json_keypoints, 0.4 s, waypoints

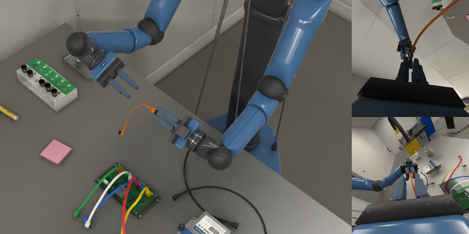R 593 -119 332, 14 97 -20, 88 -21 -43, 25. L 588 -21 283, -4 -98 19, 81 -14 -57, 14. Camera 1510 569 1589, -55 -32 -77, -54 84 4
{"right": {"points": [576.4, -235.5, 356.2, 573.2, -114.4, 341.3, 612.5, -124.1, 322.0]}, "left": {"points": [592.1, 96.9, 260.9, 601.4, -23.2, 273.9, 574.2, -18.6, 293.1]}}

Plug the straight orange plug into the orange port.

{"right": {"points": [588.9, -199.5, 339.8, 574.3, -79.5, 322.5, 614.2, -85.9, 302.8]}, "left": {"points": [595.1, 98.9, 257.1, 599.2, -19.2, 280.6, 581.5, -16.3, 289.4]}}
